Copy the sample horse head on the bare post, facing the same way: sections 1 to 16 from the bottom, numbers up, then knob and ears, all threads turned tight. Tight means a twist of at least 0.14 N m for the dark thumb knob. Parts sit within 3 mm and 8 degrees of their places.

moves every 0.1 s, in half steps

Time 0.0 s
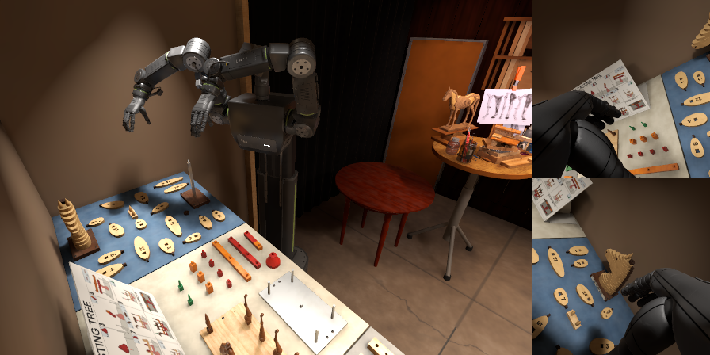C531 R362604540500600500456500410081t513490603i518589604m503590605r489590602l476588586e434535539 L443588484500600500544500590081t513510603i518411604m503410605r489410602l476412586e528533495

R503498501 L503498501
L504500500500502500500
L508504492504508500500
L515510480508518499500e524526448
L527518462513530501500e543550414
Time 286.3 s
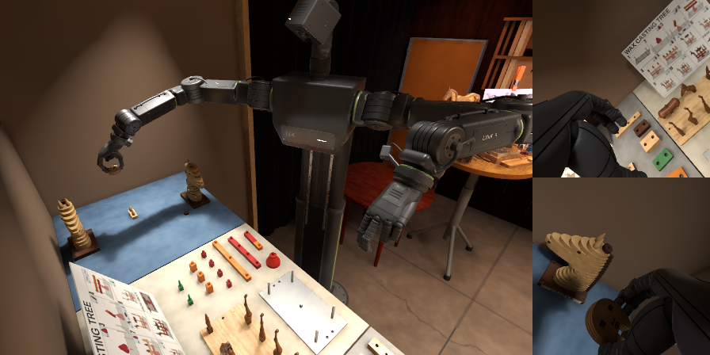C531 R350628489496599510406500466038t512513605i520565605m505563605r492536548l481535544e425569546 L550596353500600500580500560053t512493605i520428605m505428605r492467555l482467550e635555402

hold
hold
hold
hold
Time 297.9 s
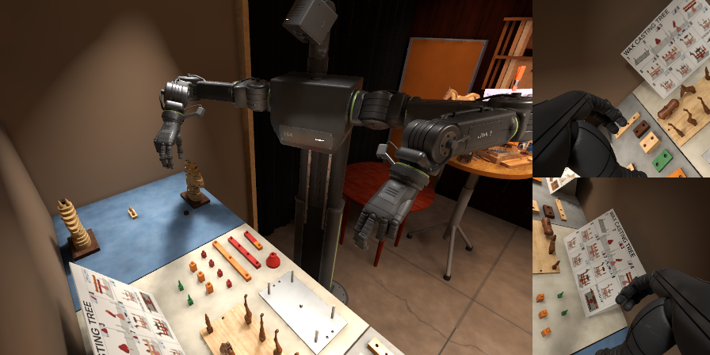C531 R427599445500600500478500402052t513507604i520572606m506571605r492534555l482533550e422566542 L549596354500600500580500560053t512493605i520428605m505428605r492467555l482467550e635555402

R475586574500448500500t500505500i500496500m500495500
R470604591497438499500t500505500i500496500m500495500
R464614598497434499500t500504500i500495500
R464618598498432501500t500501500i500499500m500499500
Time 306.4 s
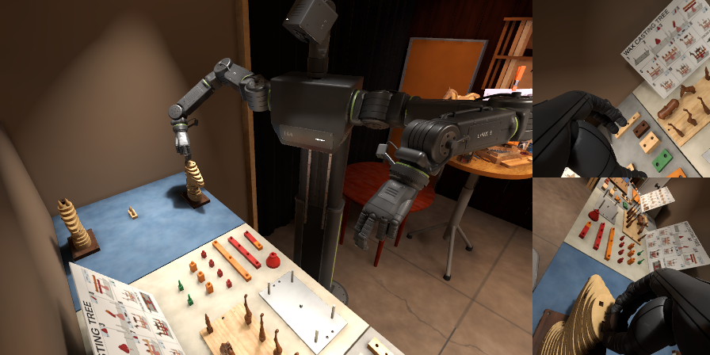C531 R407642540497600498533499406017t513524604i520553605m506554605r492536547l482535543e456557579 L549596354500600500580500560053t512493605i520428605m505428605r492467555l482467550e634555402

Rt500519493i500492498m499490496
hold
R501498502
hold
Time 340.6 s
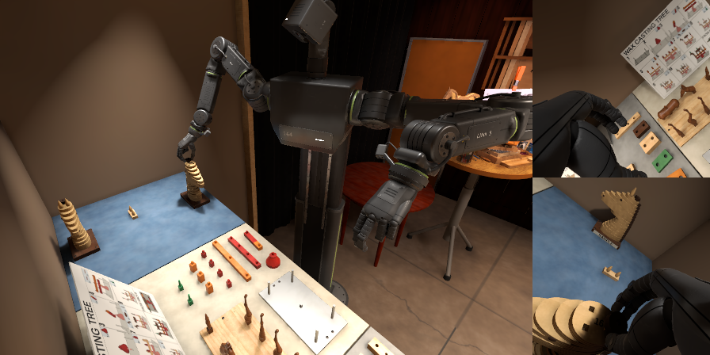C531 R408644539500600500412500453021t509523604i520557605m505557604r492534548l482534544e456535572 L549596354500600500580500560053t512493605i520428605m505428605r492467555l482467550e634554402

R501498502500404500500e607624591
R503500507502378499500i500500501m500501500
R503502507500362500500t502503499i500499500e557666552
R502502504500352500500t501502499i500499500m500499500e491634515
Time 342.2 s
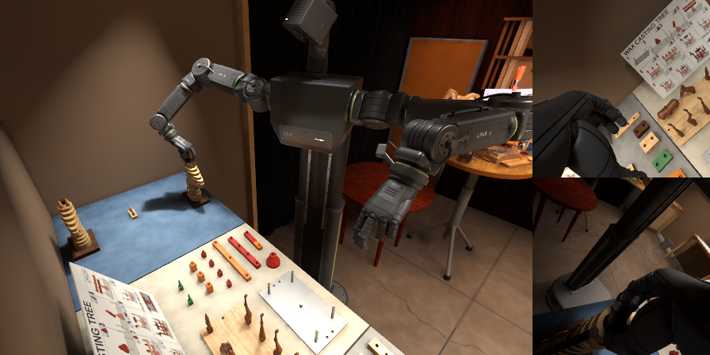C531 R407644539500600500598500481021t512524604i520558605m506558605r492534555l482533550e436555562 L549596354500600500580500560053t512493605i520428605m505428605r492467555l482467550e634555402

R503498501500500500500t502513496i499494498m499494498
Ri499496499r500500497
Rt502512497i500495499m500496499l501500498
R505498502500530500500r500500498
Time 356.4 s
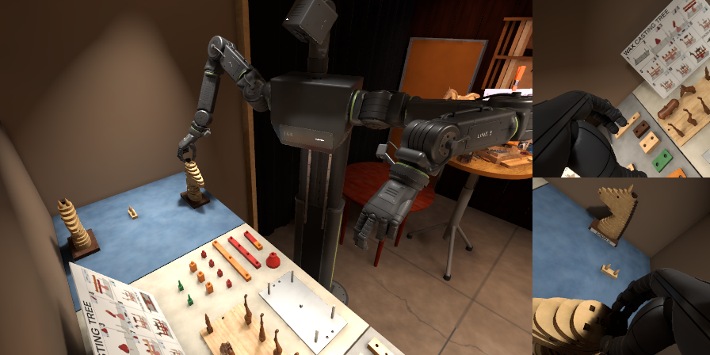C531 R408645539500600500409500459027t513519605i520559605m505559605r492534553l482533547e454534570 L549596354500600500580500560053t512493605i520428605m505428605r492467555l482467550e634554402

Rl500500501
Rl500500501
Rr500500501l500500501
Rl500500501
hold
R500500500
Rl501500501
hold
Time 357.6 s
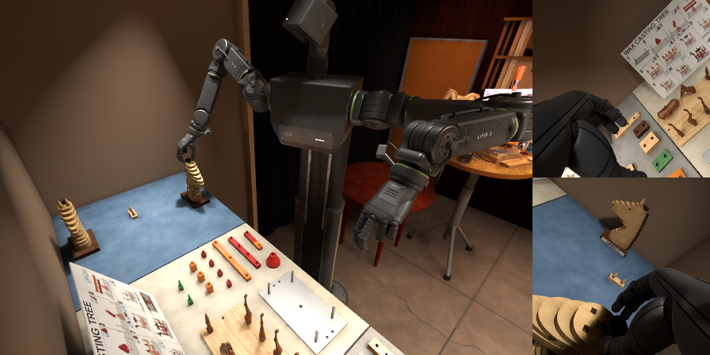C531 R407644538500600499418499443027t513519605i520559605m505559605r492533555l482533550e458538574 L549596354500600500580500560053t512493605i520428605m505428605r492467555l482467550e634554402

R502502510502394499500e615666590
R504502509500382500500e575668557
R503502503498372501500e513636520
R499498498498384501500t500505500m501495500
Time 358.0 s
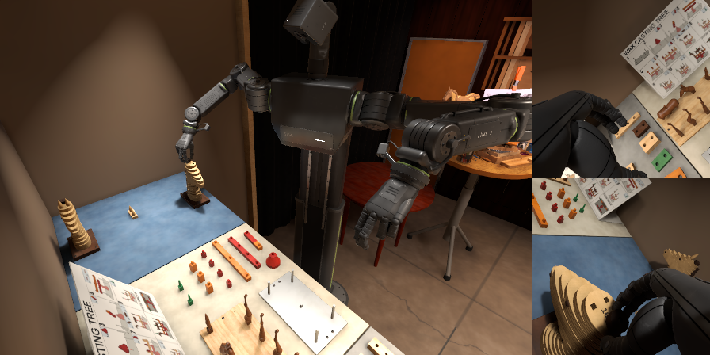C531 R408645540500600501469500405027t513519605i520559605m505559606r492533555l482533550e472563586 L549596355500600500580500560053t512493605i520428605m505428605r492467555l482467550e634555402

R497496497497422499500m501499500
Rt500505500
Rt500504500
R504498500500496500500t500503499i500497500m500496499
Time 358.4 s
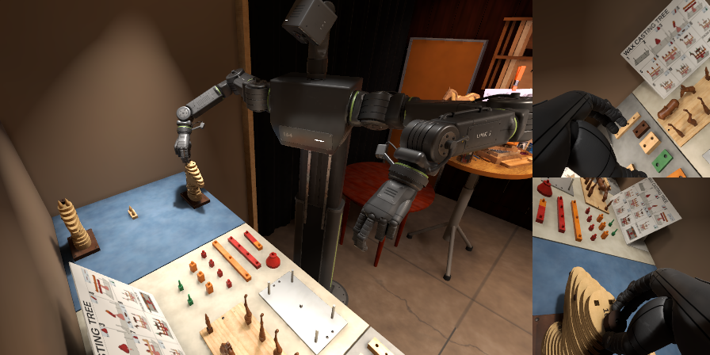C531 R407645540500600500494500400022t513524605i520559605m506558606r492533555l482533550e468568585 L549596354500600500580500560053t512493605i520428605m505428605r492467555l482467550e634555402

Rt500508497i500495499m499493498r500501498l500500498
Rt501512496i500493499m499492498r500500497
Rt501510497i500496499m500494498
Rt502511497i499495499m500494498r500500498l501500498
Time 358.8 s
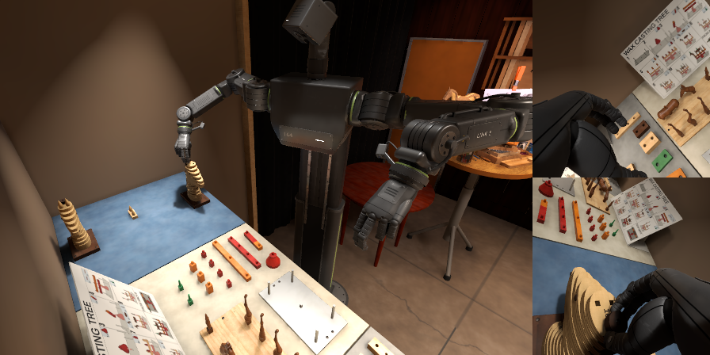C531 R407645539500600500495500400018t512525604i520556605m505555605r492533553l482533548e468568584 L549596354500600500580500560053t512493605i520428605m505428605r492467555l482467550e634555402

R503498501500510500500t502518494i499493498m500491497r500500498
R503496501500520500500t503519494i499492498r500500498l500500498
R503496501500530500500t503519493m500490496r500500498l500500498
R502498499500534500500i499491497r500500498
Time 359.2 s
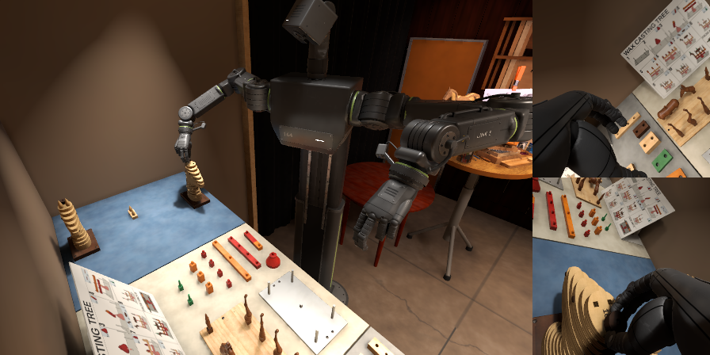C531 R407645540500600500484500401017t511526604i520555605m506555605r492533550l482533546e469567585 L549596354500600500580500560053t512493605i520428605m505428605r492467555l482467550e634555402

R502498499500534500500t504520493m499489496r500500498l500501498
R502498499501534502500t505522492i498490497m499488495r500501498
R503498501501536502500t507523491i498491497l500501498
R503498501500536500500
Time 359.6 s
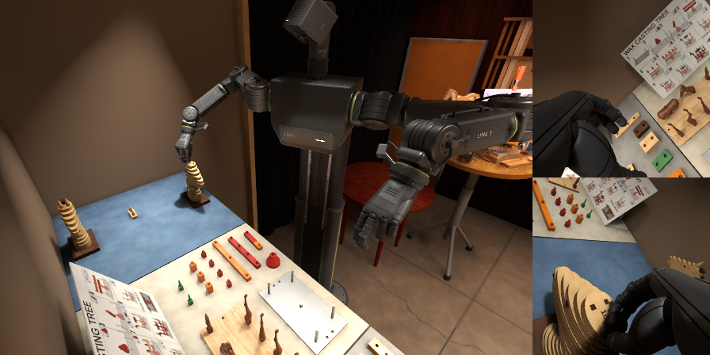C531 R408645539500600500465500406016t508526604i520554605m506555605r492534548l482534543e472564586 L549596354500600500580500560053t512493605i520428605m505428605r492467555l482467550e634555402

R503498501500536500500t509523491r500501499l500501499
R501498502500536500500
R501498502498530501500t511523491
R501498502498524501500
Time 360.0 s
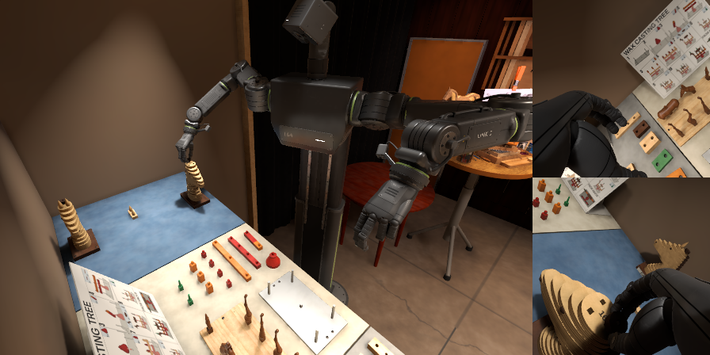C531 R408645539500600500449500414016t508526604i520554605m506556605r492535547l482535543e473560586 L549596354500600500580500560053t512493605i520428605m505428605r492467555l482467550e634555402

R501498502500518500500t513523491m498487494r499501499
R500498500500514500500
R498498501500512500500t507522491m498485494
R498498501500512500500
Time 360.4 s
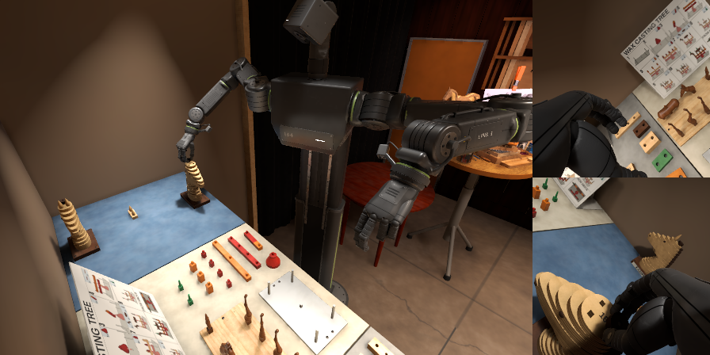C531 R408645539500600500442500418015t514526604i520553604m505556605r491536547l482535543e473557585 L549596354500600500580500560053t512493605i520428605m505428605r492467555l482467550e634555402

R499500503500498500500
hold
Rt505521492
hold
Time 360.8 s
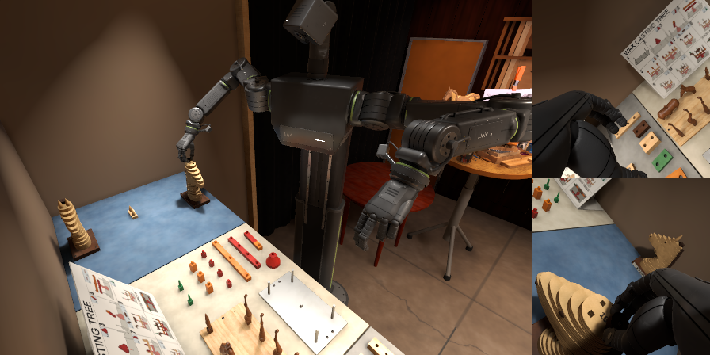C531 R408645539500600500444500417015t514527604i520553604m504556605r491536547l482535543e473558585 L549596354500600500580500560053t512493605i520428605m505428605r492467555l482467550e634555402

R499500503
Rt503515495i499495499m500490496
R497500503t501505499i500499500m500497499
R495500504t500499500i500501500m500501500
Rt500499500i500501500m500501500
R495500504t500498500i500502500m500502500
Rt500498500i500502500m500502500
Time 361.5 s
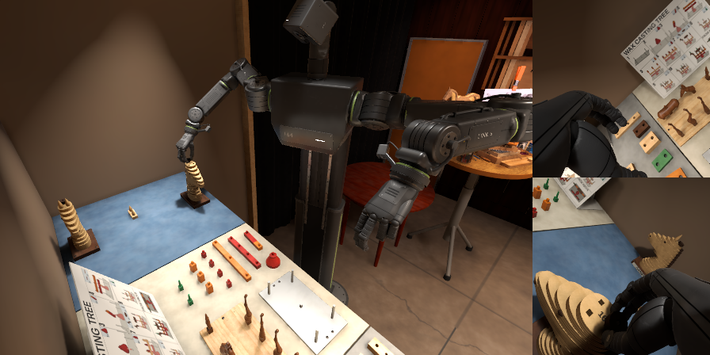C531 R408645539500600500443500418020t514524604i520556605m504558606r491536547l482535543e473558585 L549596354500600500580500560053t512493605i520428605m505428605r492467555l482467550e634555402

Rt500493500i500506500m500505500r500500501l500500501
Rt499493500i499507500m500503500r500499503l500498502
Ri499506500m501502500r500499506l501498505
Ri500501500r500500504l500499503
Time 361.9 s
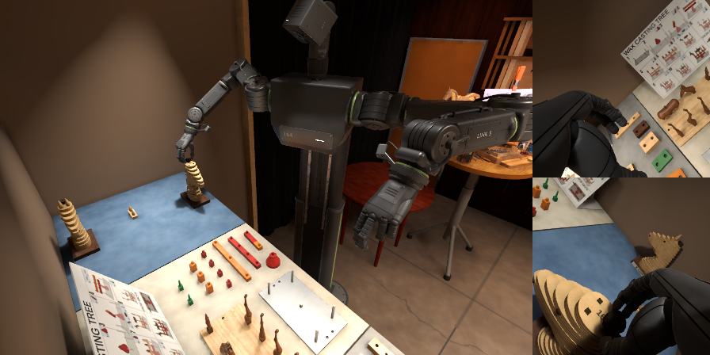C531 R407645540500600500443500418032t514517604i520563605m505562606r491535550l482534545e473558585 L549596354500600500580500560053t512493605i520428605m505428605r492467555l482467550e634555402

Rt499501500i500500501m501499499r500499506l501499505
R502482499t499504500i500496500m500496499
R501458497i500495500
R491448480500498500500t500506499i500497499m500497499r500500501
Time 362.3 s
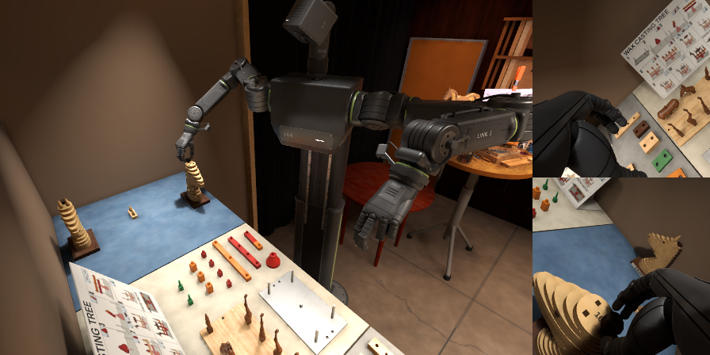C531 R407643539500600500443500418027t513520604i520560605m505559605r491534555l482533550e473557585 L549596354500600500580500560053t512493605i520428605m505428605r492467555l482467550e634555402

R479458450500494500500t500501500i500498500m500499500
R459474409500490500500t501506499i500497500m500498500r500500499
R440490371500486500500t501513497i499493499m500494499r500500497l500500498
R427496346500484500500t500498500i500499500m500501500r501500500l500501500e357480427
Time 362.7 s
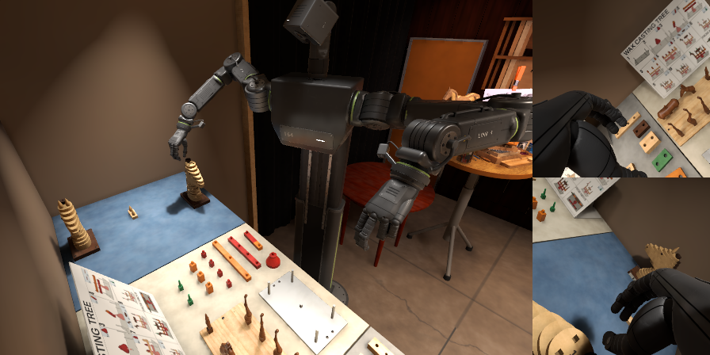C531 R402637528500600500447501415017t513526603i520556605m505556604r491534555l482533550e464552581 L549596354500600500580500560053t512493605i520428605m505428605r492467555l482467550e634555402

R423500333498484501500t499494501i500502500m500502501r500500501l500500501
R426502329498484501500l500500501
R428500328499484503500
R430500332499484503500
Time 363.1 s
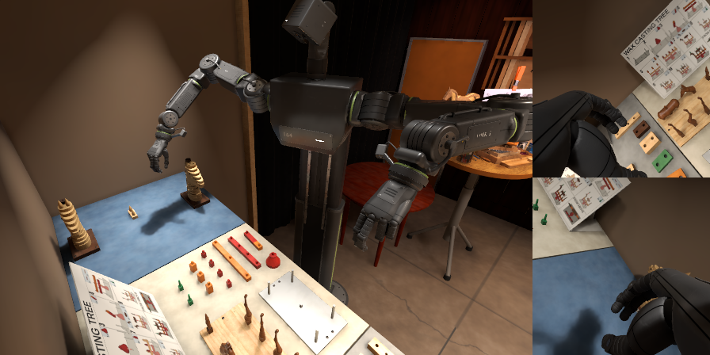C531 R389637501501600501455501410024t512521604i520558605m505558605r492534555l482533550e441552566 L549596354500600500580500560053t512493605i520428605m505428605r492467555l482467550e634555402

R430498338499484503500
R439514363499486503500
R452540394499490503500
R469568433499494503500
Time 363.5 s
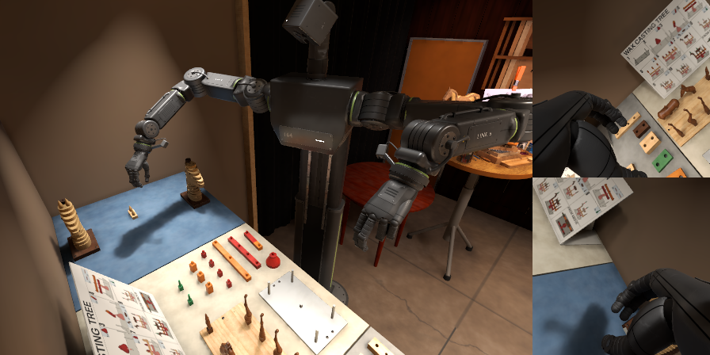C531 R379639477501600501463501407025t512521604i520558605m505558605r491534555l482533550e427564552 L549596354500600500580500560053t512493605i520428605m505428605r492467555l482467550e634555402

R482584464
R493574488499498503500
R499546498
hold
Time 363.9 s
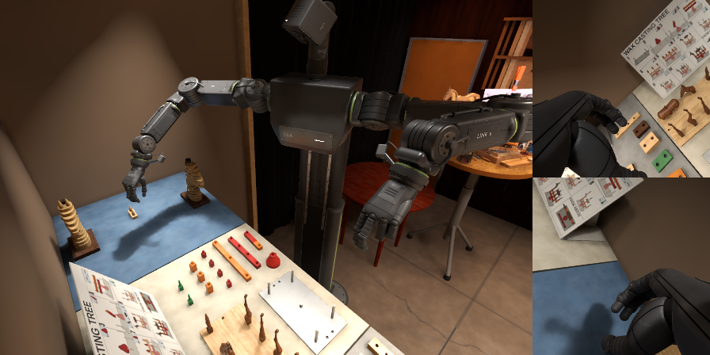C531 R377651472500600500465500406025t512521604i520558605m505558605r491534555l482533550e423571545 L549596354500600500580500560053t512493605i520428605m505428605r492467555l482467550e635555402

R501504502
hold
hold
B500499500
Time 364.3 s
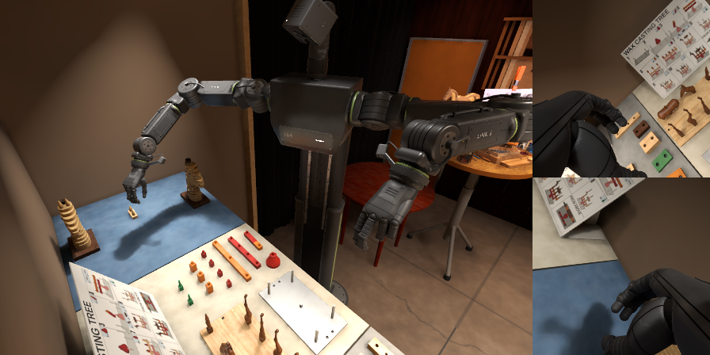C531 R377652472500600500465500406025t512521604i520558605m505558605r491534555l482533550e423571544 L549596354500600500580500560053t512493605i520428605m505428605r492467555l482467550e634555402

B498492500
B494480500
B490467500
B488456500
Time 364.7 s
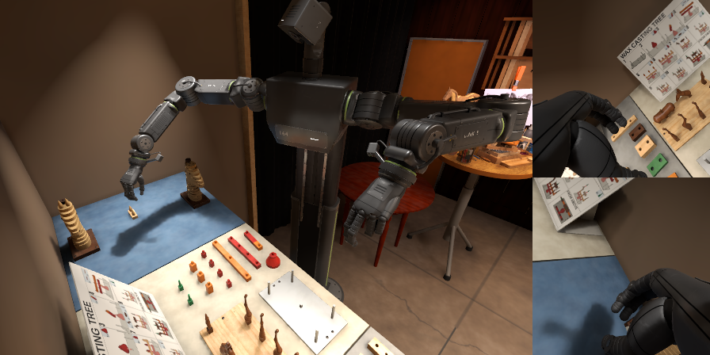C531 R371651478499600501465500406025t512521604i520558605m505558605r491534555l482533550e418571550 L544596360499600500580500560053t512493605i520428605m505428605r492467555l482467550e629555408

B486448500
B484444500
B484444500
B485447500
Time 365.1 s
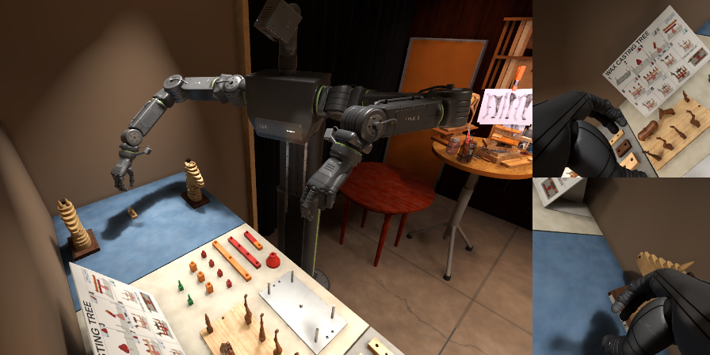C531 R353652497500600500465500406025t512521604i520558605m505558605r491534555l482533550e402571566 L525595379500600500580500560053t512493605i520428605m505428605r492467555l482467550e613555424

B487454500
B490465500
B494478500
hold
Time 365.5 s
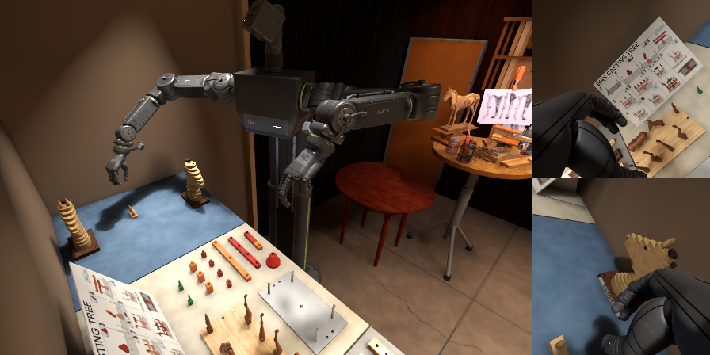C531 R343653506500600500465500406025t512521604i520558605m505558605r491534555l482533550e391571578 L515595389500600499580500560053t512493605i520428605m505428605r492467555l482467550e602555435

hold
hold
hold
hold
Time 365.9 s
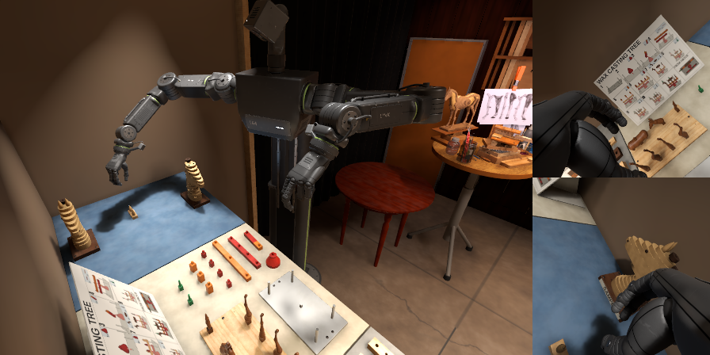C531 R345652505499600500465500406025t512521604i520558605m505558605r491534555l482533550e391571578 L517596387500600500580500560053t512493605i520428605m505428605r492467555l482467550e602555436

hold
hold
hold
hold
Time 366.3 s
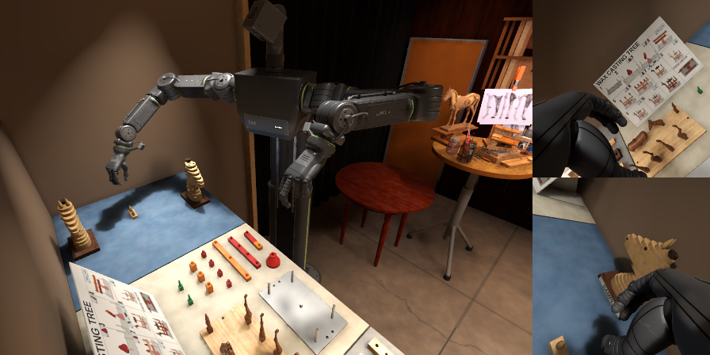C531 R344652506500600500465500406025t512521604i520558605m505558605r491534555l482533550e391571578 L516596388500600500580500560053t512493605i520428605m505428605r492467555l482467550e602555436

hold
R503502501 L504504500
R502516504e499518498 L502514504e499516498
R502534504e499536498 L502532504e499534498
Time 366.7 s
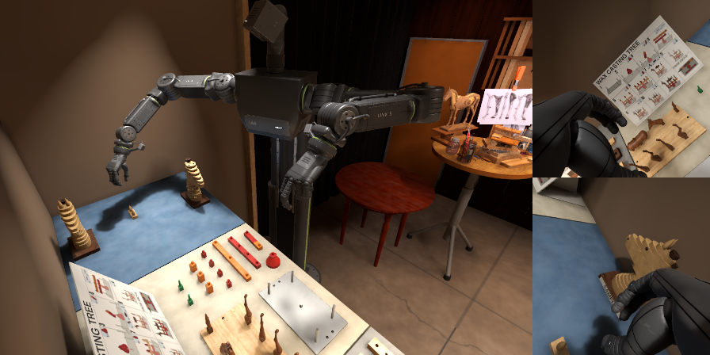C531 R344654506500600500465500406025t512521604i520558605m505558605r491534555l482533550e391571578 L517597388500600500580500560053t512493605i520428605m505428605r492467555l482467550e602555436

R501552502e499552498 L501550502e499550498
R503562501e498560496 L503562501e499556498
R503562501e498560496 L503564501e499556498
R503556501e499558498 L503560501e499556498
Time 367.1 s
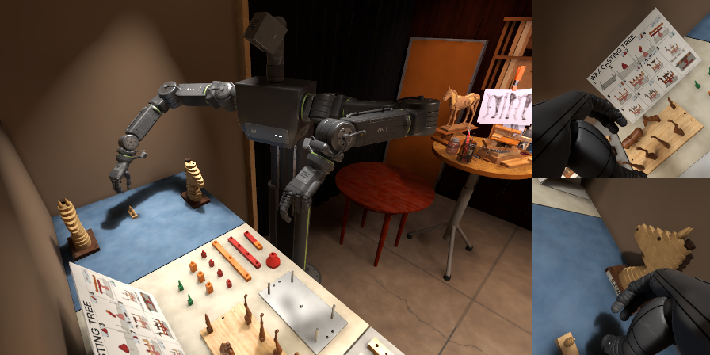C531 R344663505500600500465500406025t512521604i520558605m505558605r491534555l482533550e391580577 L516607387500600500580500560053t512493605i520428605m505428605r492467555l482467550e602564435

R501552502e499556498 L503554501e499554498
R501552502e499554498 L503552503e499552498
R501548502e499552498 L503548503e499550498
R503548501e499550498 L503548501e497548499
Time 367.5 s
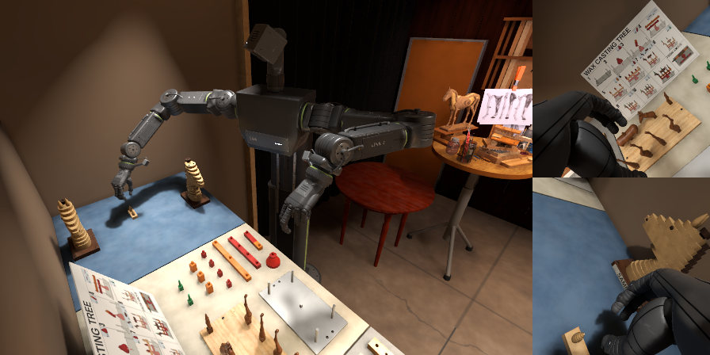C531 R344672505500600500465500406025t512521604i520558605m505558605r491534555l482533550e391589577 L517615388500600500580500560053t512493605i520428605m505428605r492467555l482467550e602573436

R503540501e501546502 L503540501e497546499
R503526501e502536504 L503526501e497536499
hold
hold
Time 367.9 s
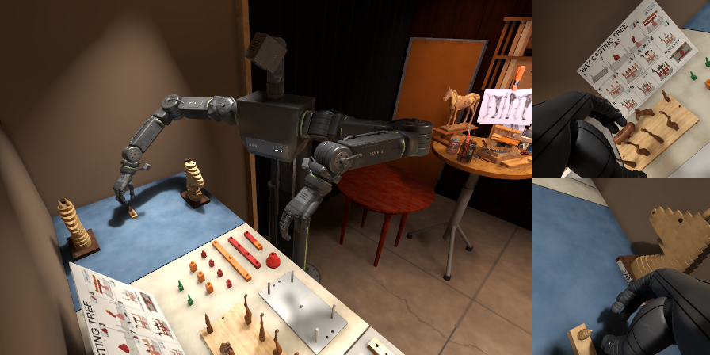C531 R344676505500600500465500406025t512521604i520558605m505558605r491534555l482533550e391595578 L517620387500600500580500560053t512493605i520428605m505428605r492467555l482467550e602579436

L501500502
hold
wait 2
Ri500501500
Rt500494501i499507502m500494496
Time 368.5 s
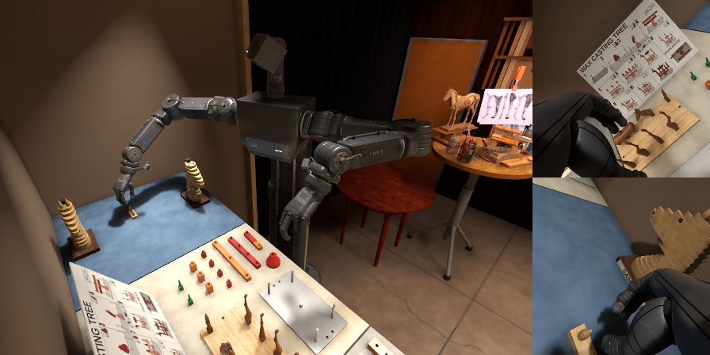C531 R344676505500600500465500406025t512521604i520558605m505558605r491534555l482533550e391595578 L516620387500600500580500560053t512493605i520428605m505428605r492467555l482467550e602579435

Rt500484502i497516502m499484484
Rt500476500i496523500m499479468
Rt501476498i495521498m500485466
Rt501483497i496516497m501496475
